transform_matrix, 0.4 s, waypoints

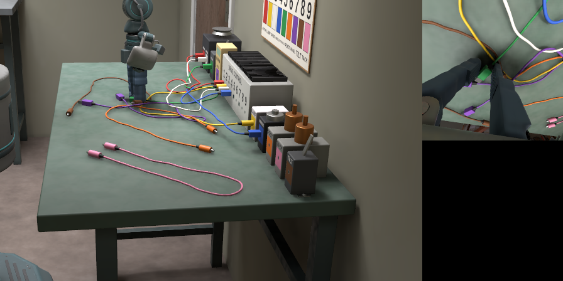R 485 -215 15, -3 -13 -99, -2 -99 13, 25. Base. Camera -39 -1741 520, 41 84 -36, 90 -43 4
matrix: 0.999 -0.020 -0.027 0.485 -0.023 -0.992 -0.125 -0.215 -0.024 0.126 -0.992 0.015; gripper: 0.025
base: 0.000 0.000 0.000

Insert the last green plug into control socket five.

matrix: 1.000 -0.021 -0.020 0.487 -0.023 -0.993 -0.120 -0.215 -0.018 0.120 -0.993 0.011; gripper: 0.000
